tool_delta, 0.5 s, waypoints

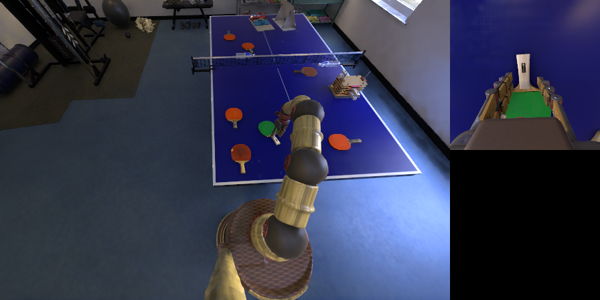R 403 979 684, 1 100 -3, -93 0 -36, 56. Base. Head -3 60. Camera 1038, 0 87 49, 100 0 0

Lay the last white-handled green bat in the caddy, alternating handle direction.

R498498543501499500500 B500500500
